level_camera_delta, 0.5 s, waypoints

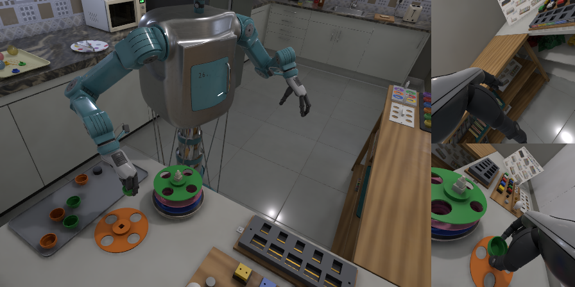R -228 663 592, -1 100 0, 70 0 -71, 25, tips 15 19 124, 15 73 125, 6 45 63. L 385 579 1030, 0 100 0, -69 0 73, 96, tips 15 12 123, 21 -106 124, 4 -106 125. Base. Camera 1632, 5 61 79, 100 -8 0

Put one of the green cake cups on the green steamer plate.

R609480518500485500485t501511498i501489498m500500500 L500500500 B500500500
